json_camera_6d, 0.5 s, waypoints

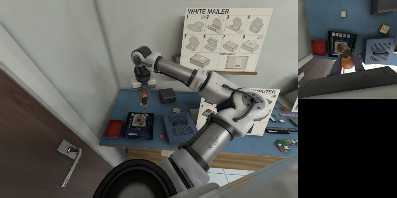R -26 -8 547, 1 71 71, 96 -20 19, 31. Base. Head -16 45. Camera 622, 0 -71 -71
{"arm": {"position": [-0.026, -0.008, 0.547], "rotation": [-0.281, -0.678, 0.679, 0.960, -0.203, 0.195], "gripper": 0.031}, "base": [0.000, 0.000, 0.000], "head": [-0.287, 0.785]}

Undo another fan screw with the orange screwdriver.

{"arm": {"position": [-0.029, -0.007, 0.547], "rotation": [-0.987, -0.112, 0.116, 0.161, -0.700, 0.696], "gripper": 0.021}, "base": [0.000, 0.000, 0.000], "head": [-0.285, 0.785]}
